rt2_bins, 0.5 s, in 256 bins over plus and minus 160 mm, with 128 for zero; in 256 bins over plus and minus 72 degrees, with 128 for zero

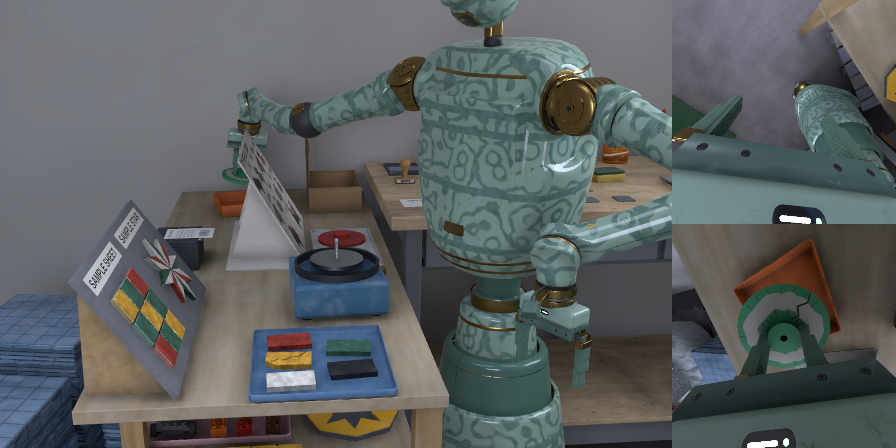R 204 -834 123, 8 -18 -98, -84 51 -16, 40. L 280 372 10, 0 0 -100, 0 -100 0, 110. Base. Camera 1246 1110 622, -55 -78 -29, -81 58 -1

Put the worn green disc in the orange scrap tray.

0 128 128 121 128 128 128 254 128 128 121 128 128 128 0 128 128 128
